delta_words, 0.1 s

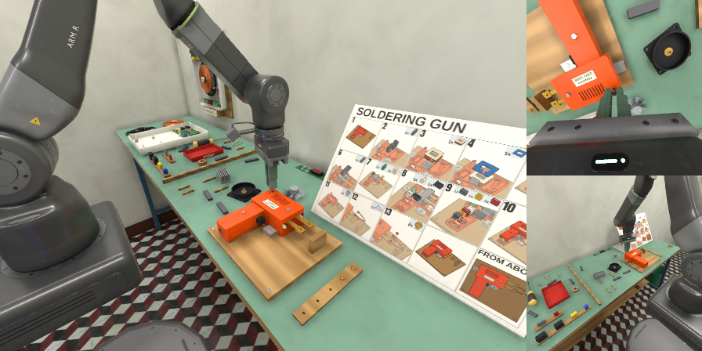R 5 310 547, 0 100 0, -32 0 95, 8. Base. Camera 402, -3 47 88, 100 5 0

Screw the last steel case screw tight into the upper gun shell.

R right 2 down 5 tipaway 0 close 8 B500500500
